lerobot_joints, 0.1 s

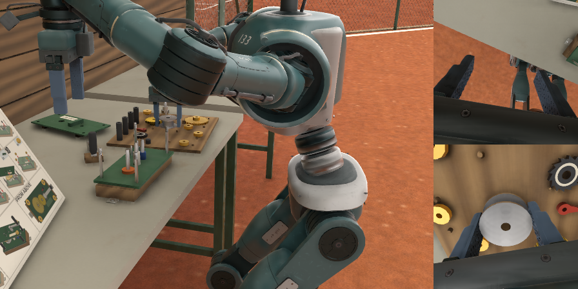R joints 85 82 -100 119 -98 77 -53, 355 -370 50, 0 0 -100, 100 2 0, 57. L joints 119 62 -92 100 -72 110 -138, 417 322 317, 0 0 -100, 0 -100 0, 80. Torso joints 342. Base. Camera 118 1154 559, 5 -93 -35, -100 -6 2
{"right_j1.pos": 84.8, "right_j2.pos": 81.9, "right_j3.pos": -100.0, "right_j4.pos": 119.0, "right_j5.pos": -98.4, "right_j6.pos": 77.3, "right_j7.pos": -52.8, "right_grip.pos": 52, "left_j1.pos": 118.7, "left_j2.pos": 61.7, "left_j3.pos": -92.0, "left_j4.pos": 100.0, "left_j5.pos": -71.7, "left_j6.pos": 110.3, "left_j7.pos": -138.5, "left_grip.pos": 73, "t1.pos": 342.1, "forward.pos": 0.0, "left.pos": 0.0, "turn_left.pos": 0.0}

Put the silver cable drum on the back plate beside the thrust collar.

{"right_j1.pos": 88.9, "right_j2.pos": 81.5, "right_j3.pos": -95.3, "right_j4.pos": 120.5, "right_j5.pos": -93.2, "right_j6.pos": 85.3, "right_j7.pos": -51.3, "right_grip.pos": 44, "left_j1.pos": 118.6, "left_j2.pos": 61.7, "left_j3.pos": -92.0, "left_j4.pos": 100.0, "left_j5.pos": -71.7, "left_j6.pos": 110.3, "left_j7.pos": -138.5, "left_grip.pos": 73, "t1.pos": 342.1, "forward.pos": -0.1, "left.pos": 0.0, "turn_left.pos": 0.0}
